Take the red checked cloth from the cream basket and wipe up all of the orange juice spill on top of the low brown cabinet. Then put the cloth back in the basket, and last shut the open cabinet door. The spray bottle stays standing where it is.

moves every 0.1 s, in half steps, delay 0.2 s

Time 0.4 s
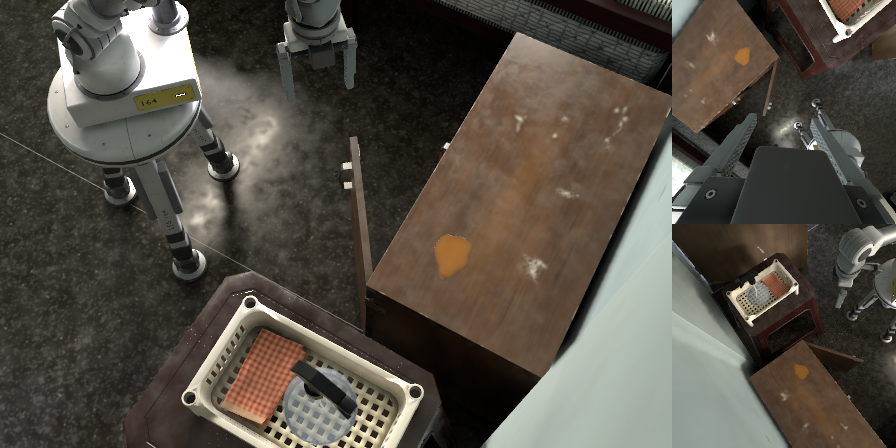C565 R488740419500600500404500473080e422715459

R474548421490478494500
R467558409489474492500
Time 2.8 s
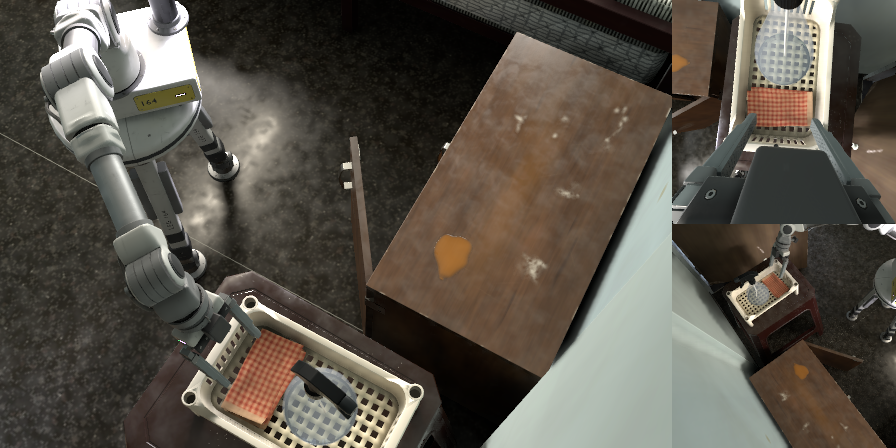C565 R455796330534592481451500413080e396733420

R525556492
R530570489
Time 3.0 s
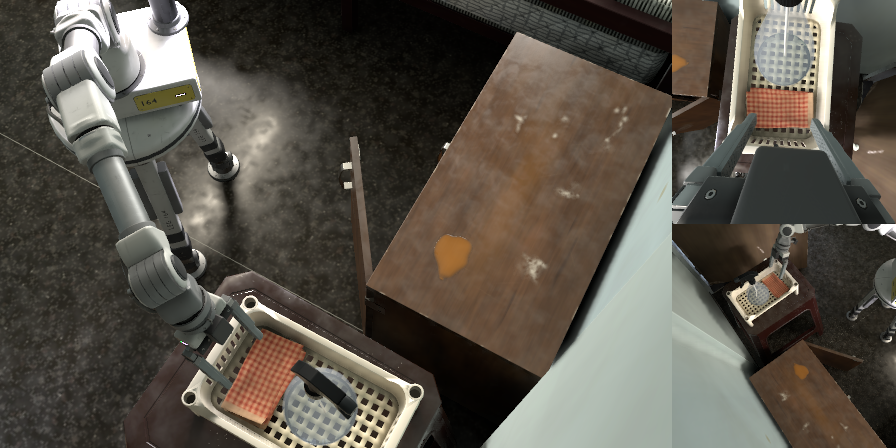C565 R456798330534592481451500413080e397734419

R528572488
R521562489
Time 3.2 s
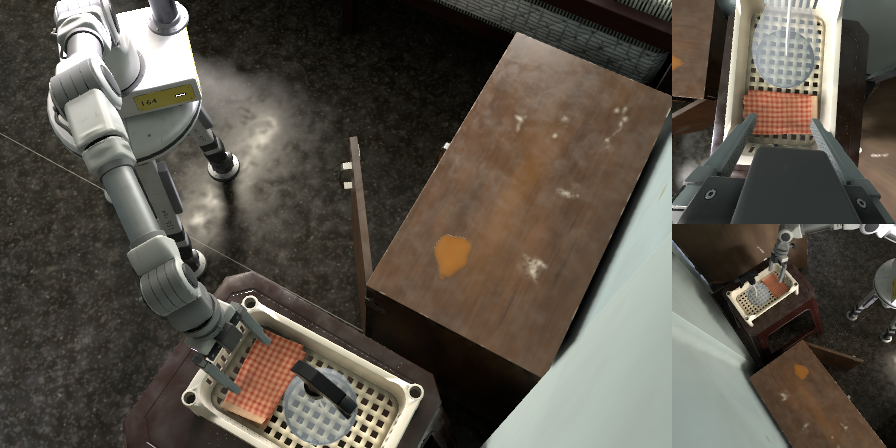C565 R459805329534592481451500413080e399737418

R512546494
R505536497
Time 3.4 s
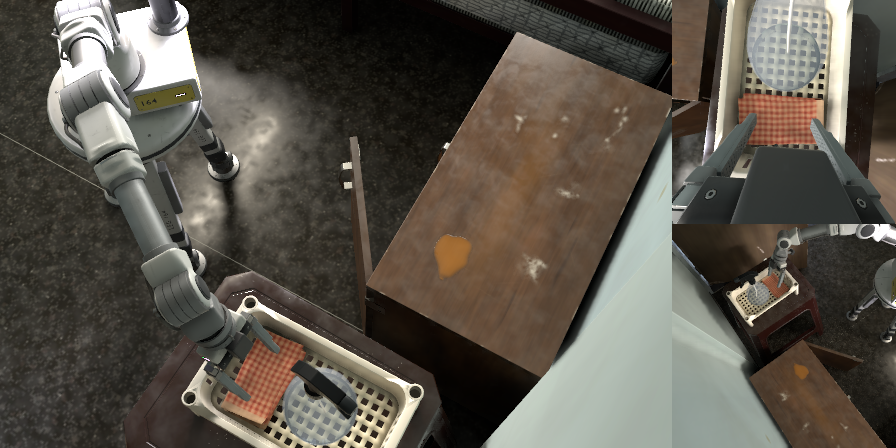C565 R462813328534592481451500413080e402744415

R502528499
R500526500
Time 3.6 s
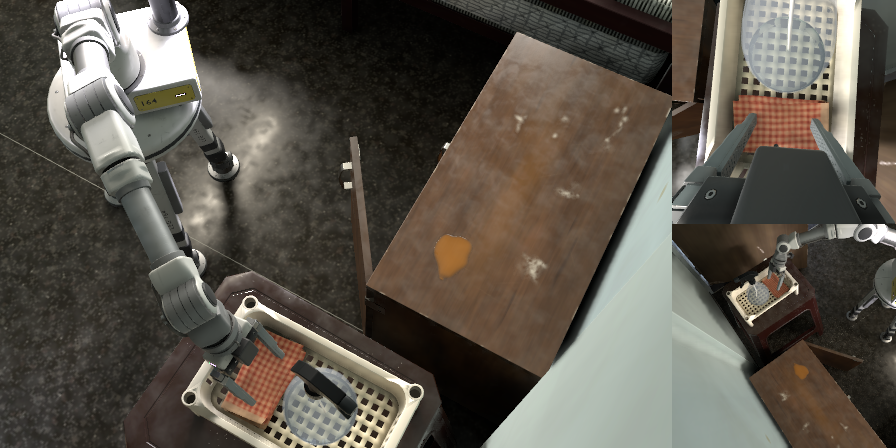C565 R463817327534592481451500413080e402745415

R500516500
hold
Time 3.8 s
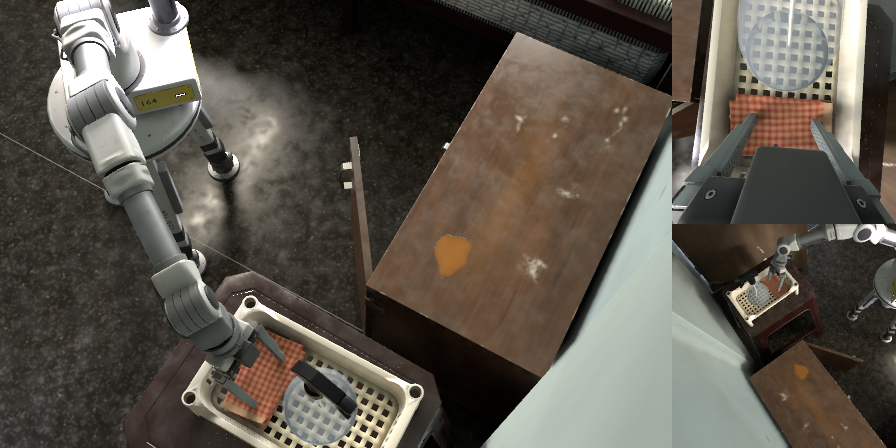C565 R463819327534592481451500413080e402746414

hold
R500510500501500502490
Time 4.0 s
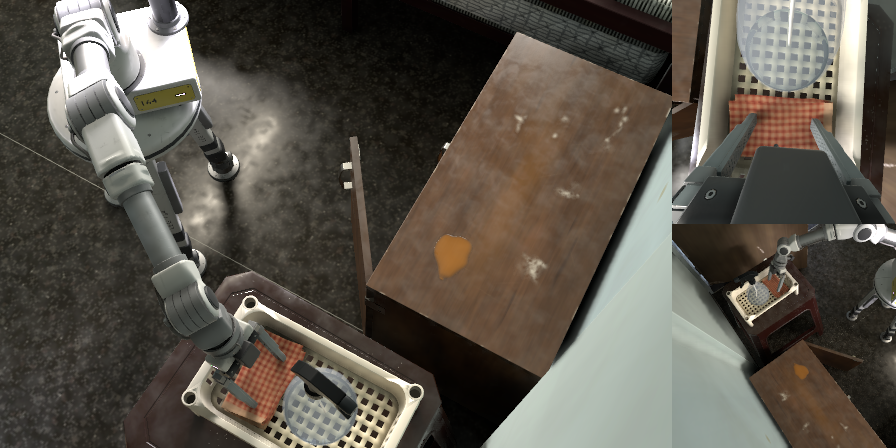C565 R463820327534592480450500413080e402746414

R500510500501500502490
R500510500501498502490
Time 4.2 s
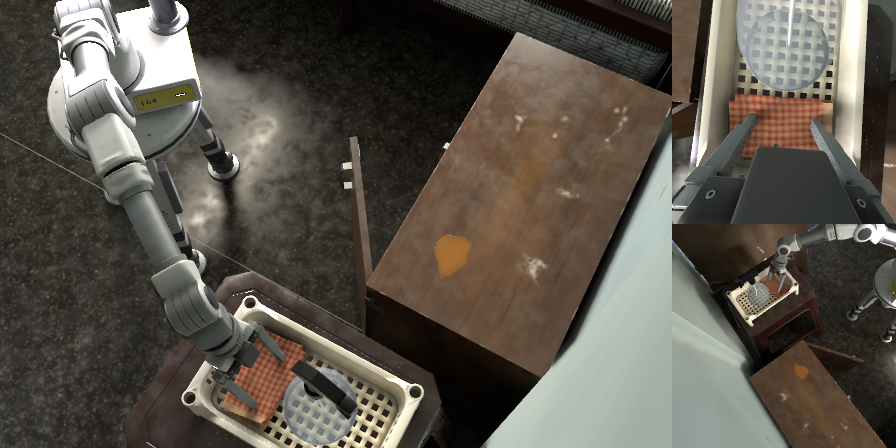C565 R463820327534592480450500413074e402746414

R498510501
R498510501502500499500
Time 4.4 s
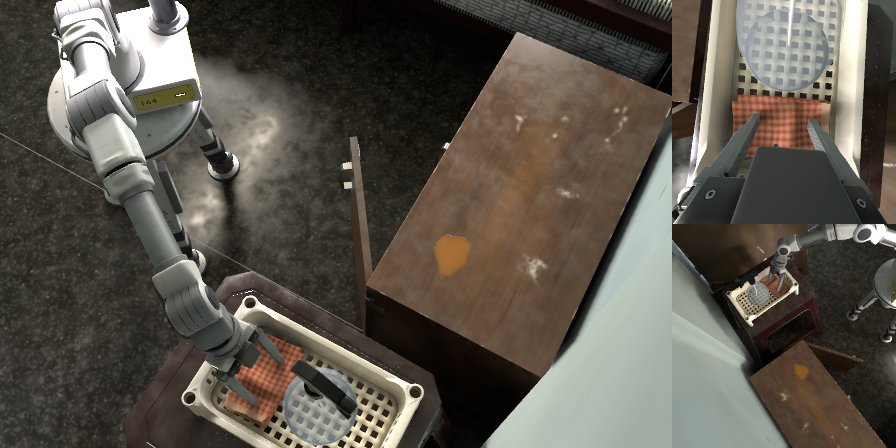C565 R463820327534592480451500413065e402746414

hold
R498510501501500502490
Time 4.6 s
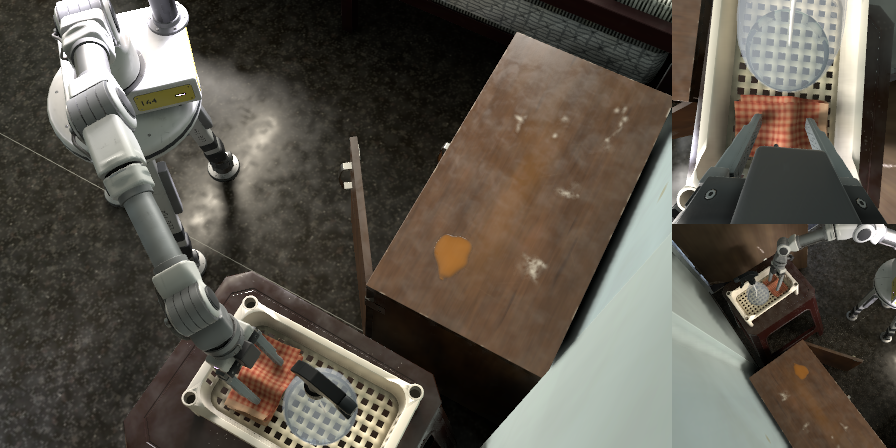C565 R463820327535592480451500413064e402747414

R498508501501500502490
R501508502501500502490
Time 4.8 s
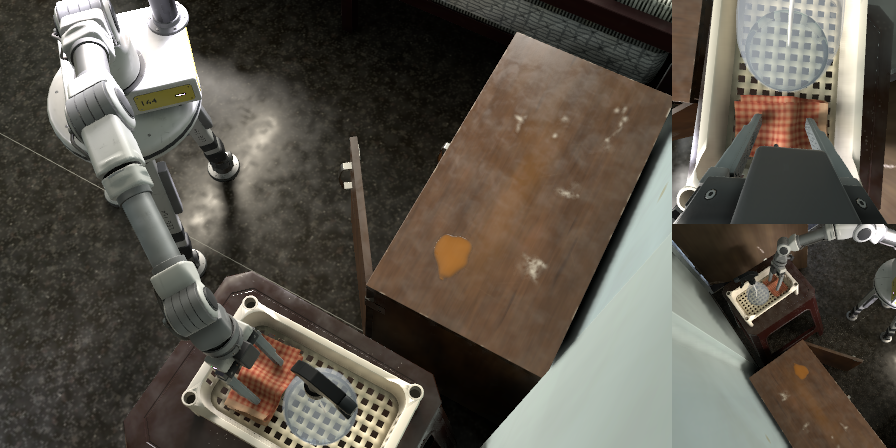C565 R463820327534592480451500413055e402746414

R501506502501500502490
R501506502501500502490
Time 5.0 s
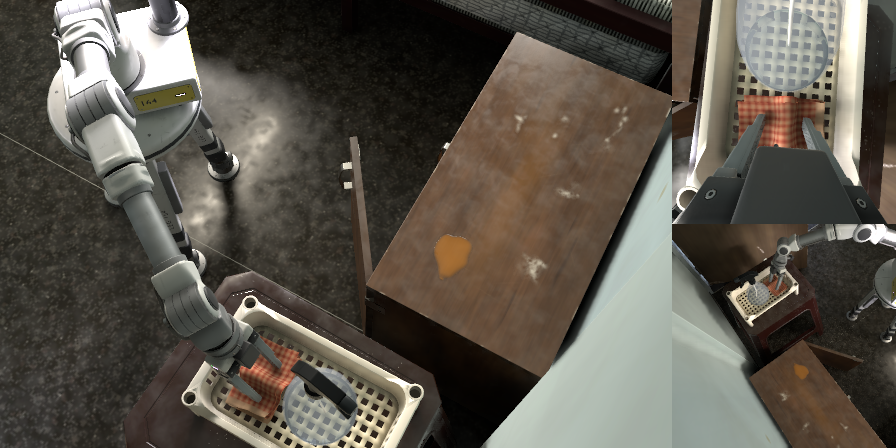C565 R463820327534592480451500413048e402746414

R498504501502500499490
R498504501502500499490
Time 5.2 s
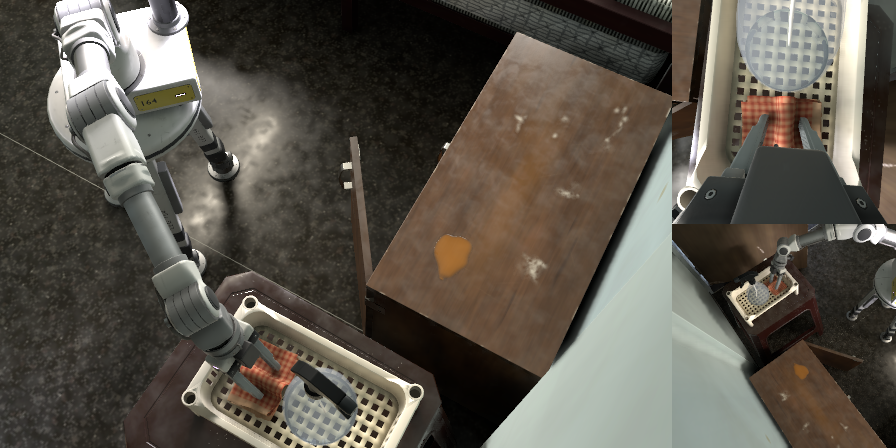C565 R463819327534592480451500413038e402746414

R498502501500500500490
R501502502501500502490
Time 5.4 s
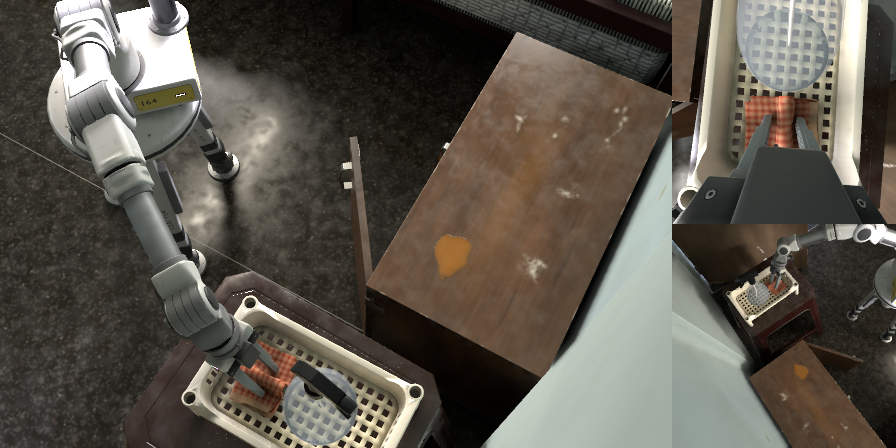C565 R463819327534592481451500413028e402746414

R500502500501500502490
R500500500500500500492
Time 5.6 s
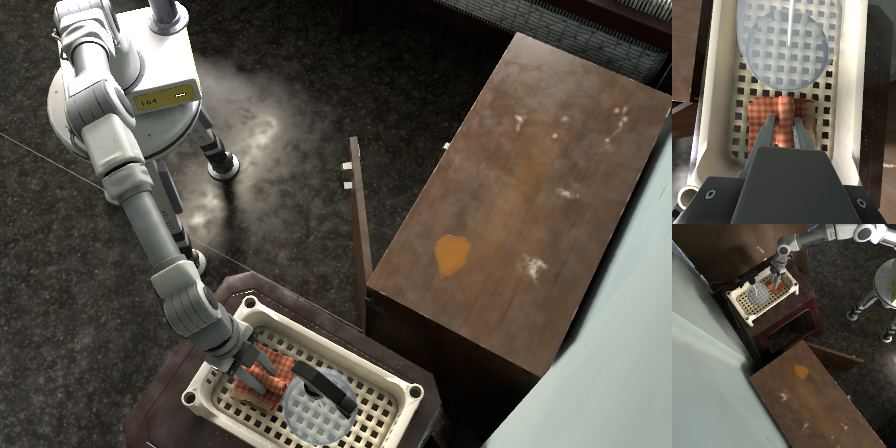C565 R463819327534592481451500413017e402746414

R500498500500500500492
R498490501500500500495
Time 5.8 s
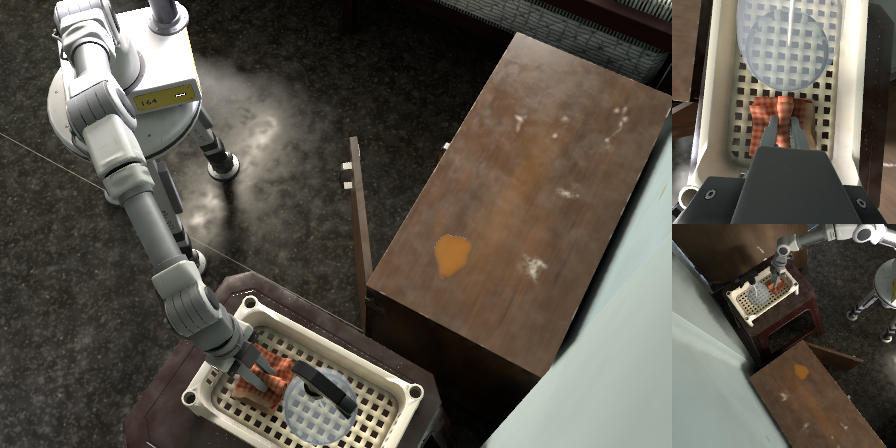C565 R463819327534592481451500413011e402747414

R496472502500500500495
R489450505500500500495
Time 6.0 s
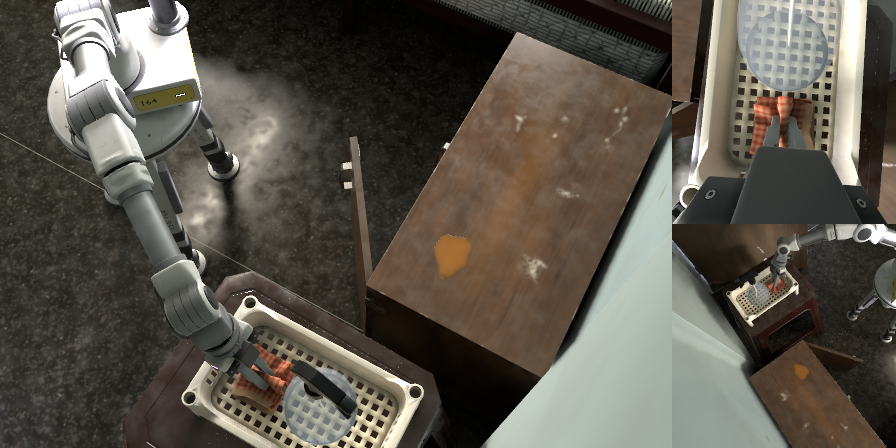C565 R463819327534592481451500413009e402746414

R482430509
R474418515
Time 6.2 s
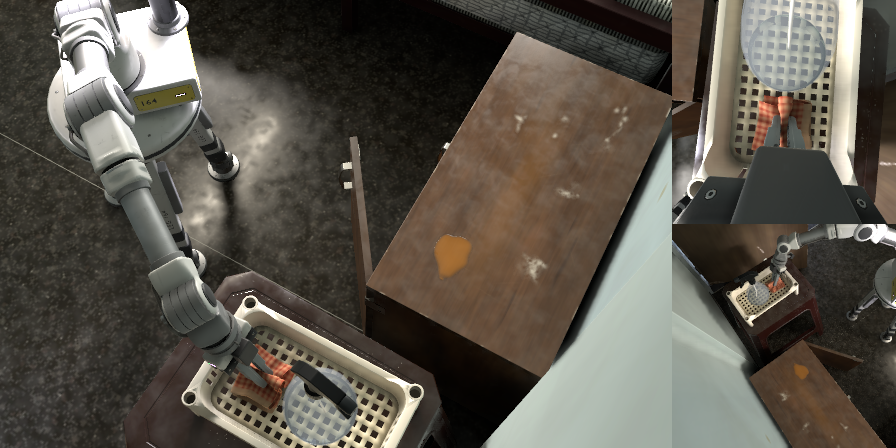C565 R462815328534592481451500413009e402745415

R471410517
R471418517
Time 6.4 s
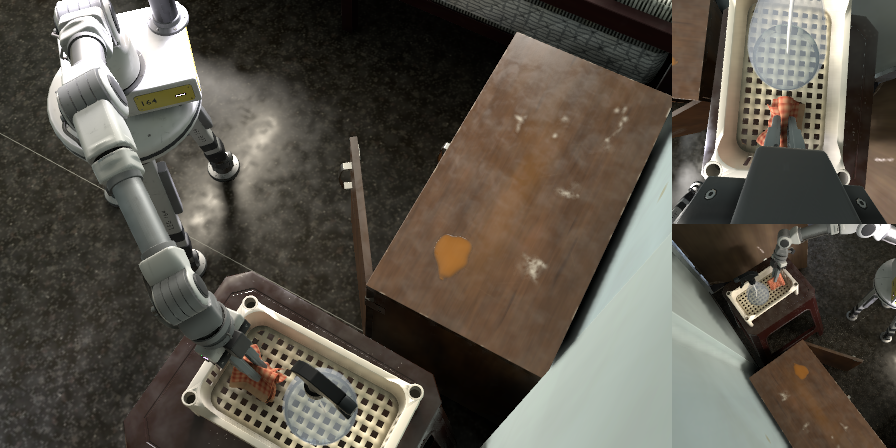C565 R459805329534592481451500413009e399738417

R476436514
R485462510
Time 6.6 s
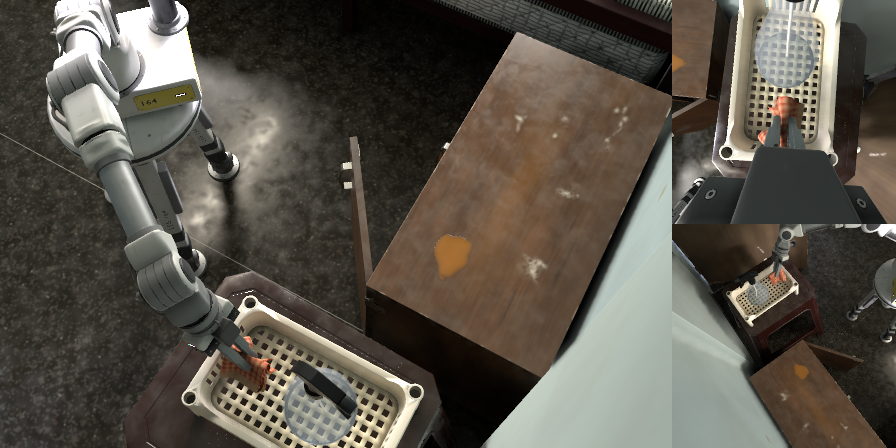C565 R457798331534592480451500413009e398735419

R493484504
hold
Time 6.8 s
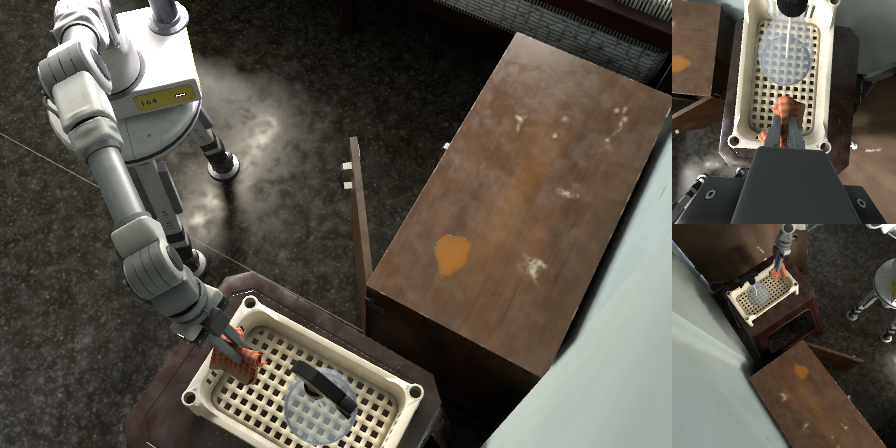C565 R455792332534592481451500413009e396731421

hold
hold
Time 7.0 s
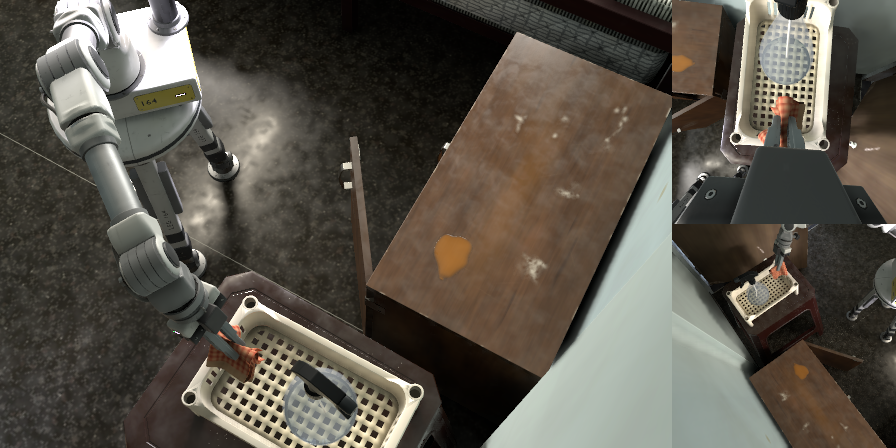C565 R454791332534592481451500413009e396730422

R520500517
R539500537499500498500
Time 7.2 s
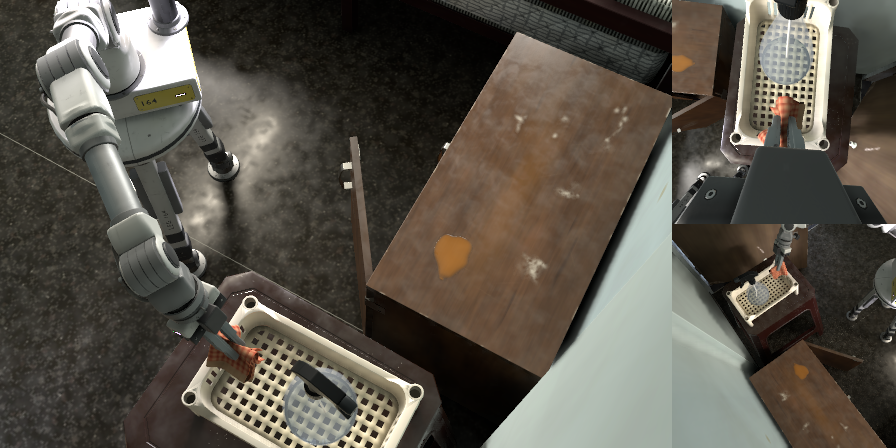C565 R454791332534592481451500413009e396730422

R563498558
R574500570498500496500
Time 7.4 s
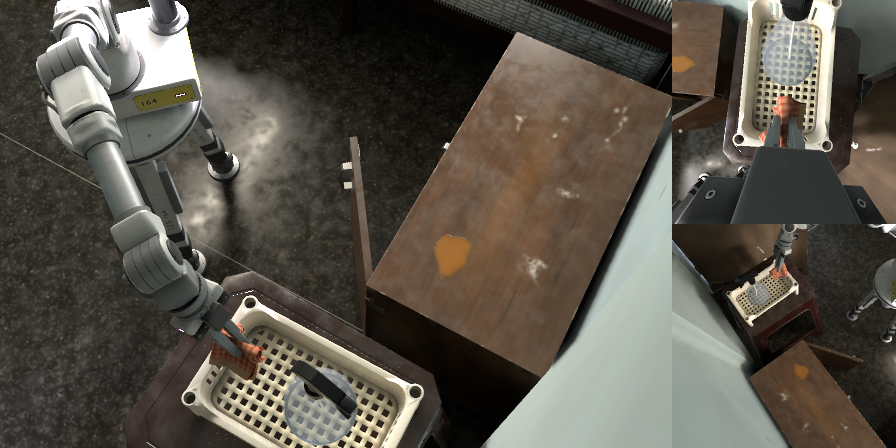C565 R458791336535592481451500413009e397728424

R583502579498500496500
R584502581498500496500
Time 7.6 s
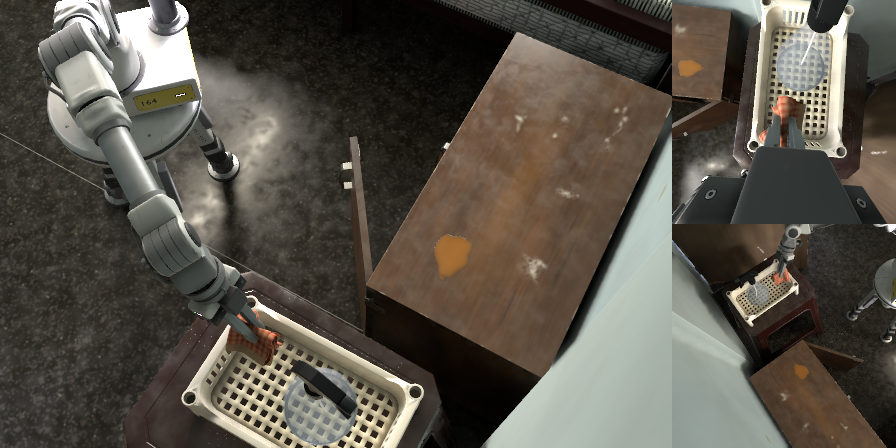C565 R466791343535591480451500413009e399724428

R585504580498500496500
R582506577
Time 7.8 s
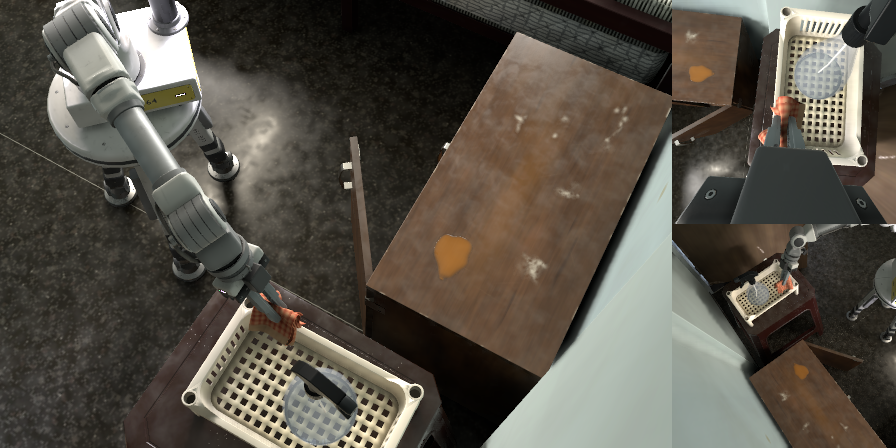C565 R472791350536591479451500413009e400722431

R583514577498500496500
R584524574498500496500
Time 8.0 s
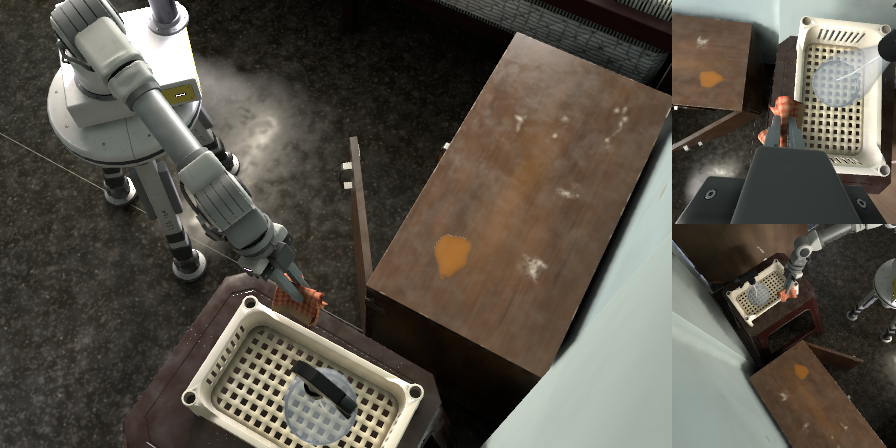C565 R481791358538590479451500413009e403719435

R584532574498500496500
R582538569498500496500
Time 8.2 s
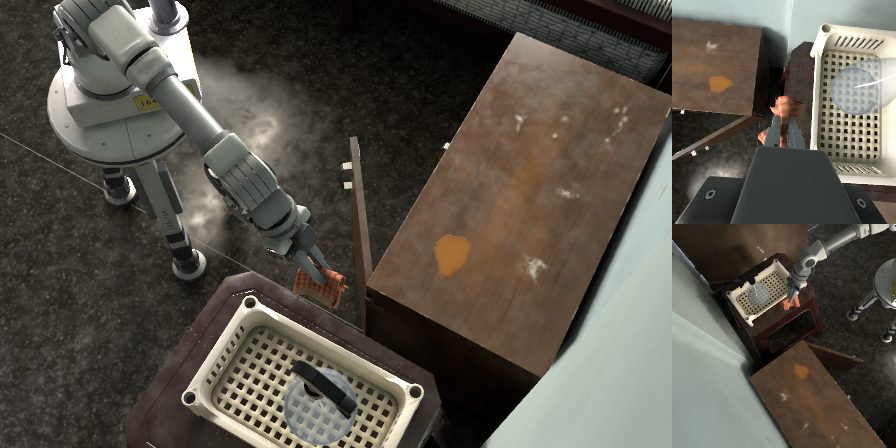C565 R493794368539589478451500413009e409717441

R580546565498500496500
R578556561498500496500
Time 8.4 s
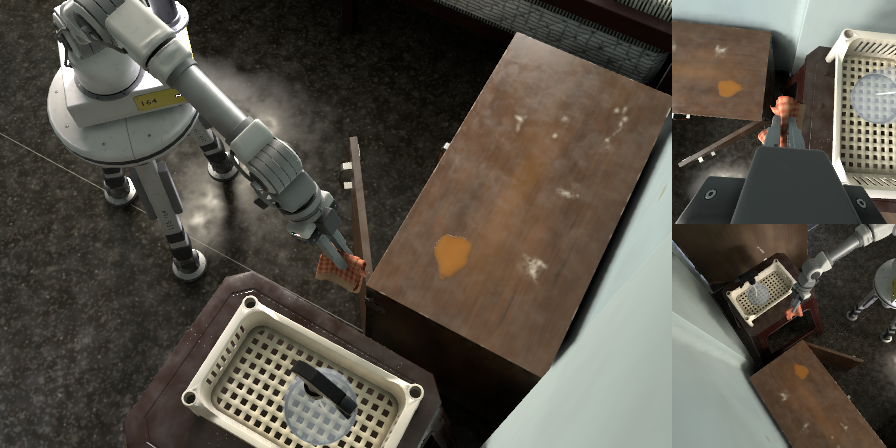C565 R501798376540589477451500413009e413718443

R576564558498500496500
R574570552498500496500
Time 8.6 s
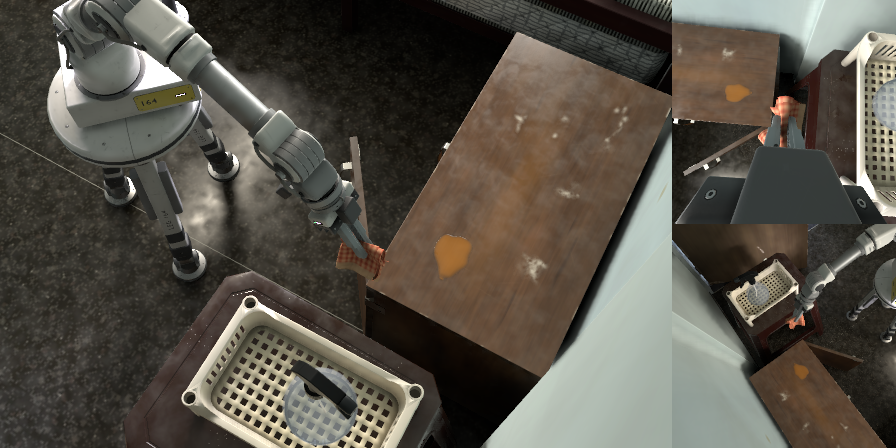C565 R508802381541588477451500413009e416719444

R572576549498500496500
R570580545498500496500
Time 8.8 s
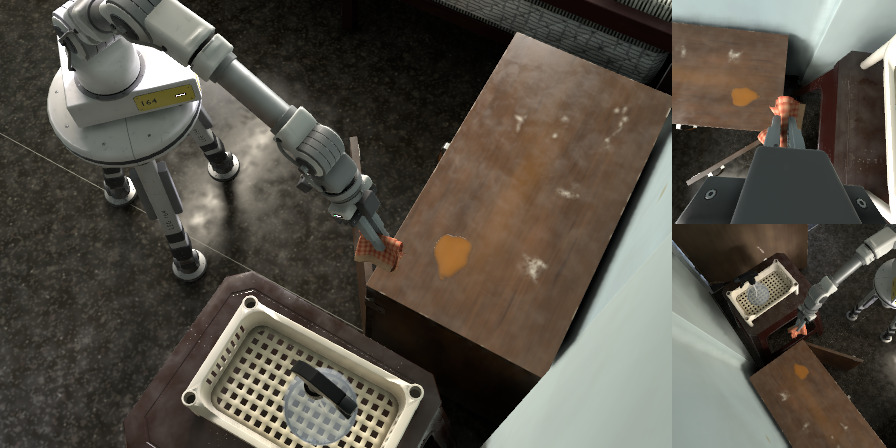C565 R517811388542588477451500413009e425724447

R569582544498500496500
R566580543498500496500
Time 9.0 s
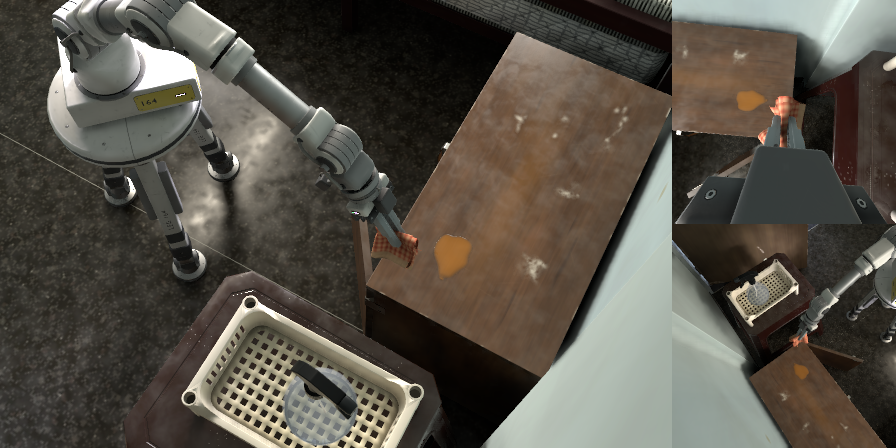C565 R525820393543587476451500413009e431729448

R567582544498500496500
R565582541496502497500
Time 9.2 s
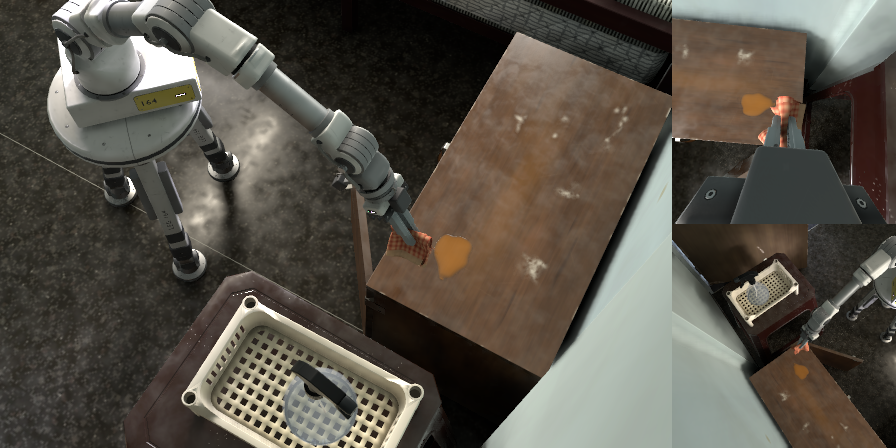C565 R530826396543587476451500413009e434732449

R563584540496500497500
R557588538497500495500
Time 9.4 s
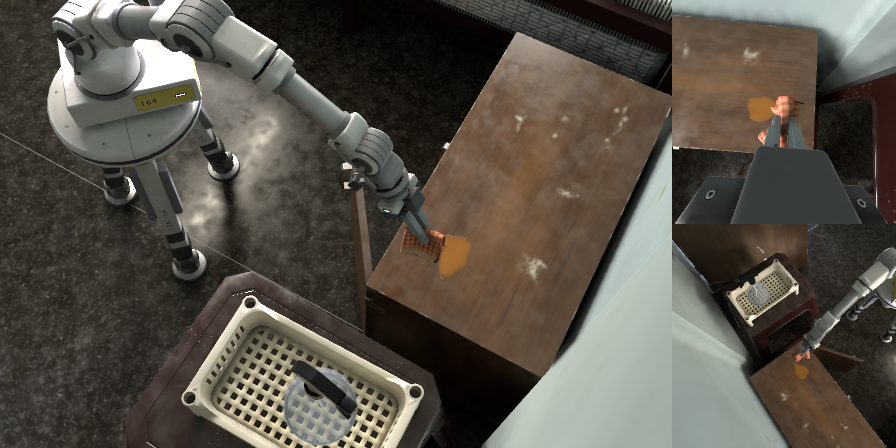C565 R537835401544586475451500413009e441738451

R540590527
R528590520
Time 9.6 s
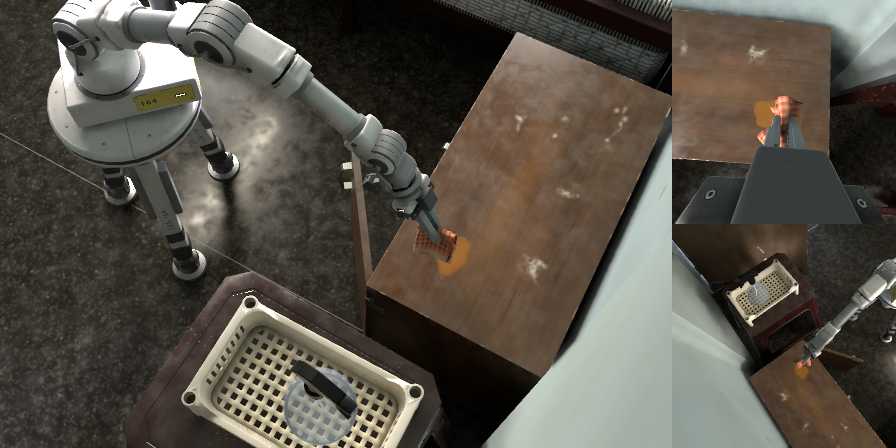C565 R545847406545585474450500413009e449750455

R515578508
R506566504
